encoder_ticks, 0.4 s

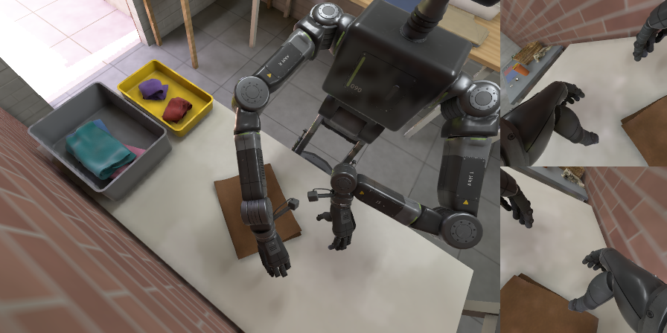R joints 81 9 -104 54 117 -38 -29, 569 58 92, -9 9 -99, 48 88 3, 83, tips 15 -2 124, 21 96 126, 4 95 125, -13 96 122, -28 96 107. L joints 59 31 -84 115 28 -115 132, 415 150 92, 12 -4 -99, -56 -83 -4, 82, tips 15 2 124, 21 -95 125, 4 -95 125, -13 -96 122, -27 -93 108. Torso joints 351. Base. Camera 714 -11 892, -38 -20 -90, -60 80 7
2972,2145,859,2660,3383,1620,1720,83,15,-2,124,21,96,126,4,95,125,-13,96,122,-28,96,107,2716,2403,1094,3361,2366,734,3550,82,15,2,124,21,-95,125,4,-95,125,-13,-96,122,-27,-93,108,351,0,0,2048

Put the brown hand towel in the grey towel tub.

2971,2155,863,2667,3385,1620,1715,83,15,-2,124,21,96,126,4,96,125,-13,96,122,-28,96,107,2717,2392,1093,3356,2366,726,3552,82,15,2,124,21,-95,125,4,-96,125,-13,-95,122,-28,-97,106,351,-1,-32,2049
